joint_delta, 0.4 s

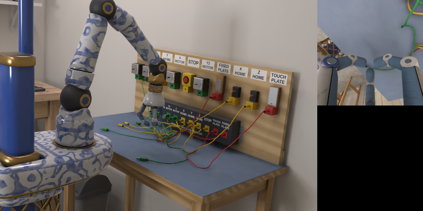R joints -8 12 -18 126 5 46 49, 391 -50 115, -5 0 -100, 46 -89 -3, 17, tips 0 -16 132, 14 8 132, -14 8 132. Torso joints 576. Base. Camera -689 -1252 582, 66 71 -23, 74 -67 7

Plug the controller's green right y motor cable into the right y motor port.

R518467435567509452691499t500500500i501500501m500500500 B500500500
